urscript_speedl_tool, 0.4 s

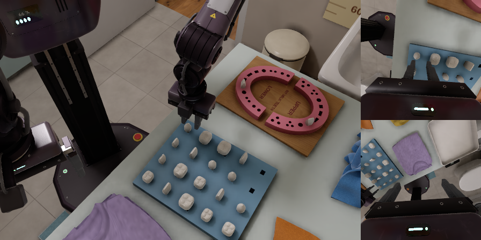R -226 499 218, 1 100 0, -87 1 -49, 110. L 21 747 512, 0 100 1, 88 0 -48, 29. Base. Camera 831, -1 82 57, 100 1 0

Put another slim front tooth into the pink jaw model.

speedl(in_tool([0.000, 0.000, 0.000, 0.00, 0.00, 0.00]), a=5) # right
rq_move(0) # right
speedl(in_tool([-0.119, -0.044, 0.022, -0.02, 0.00, 0.23]), a=5) # left
rq_move(188) # left
set_base([0.000, 0.000, 0.000])
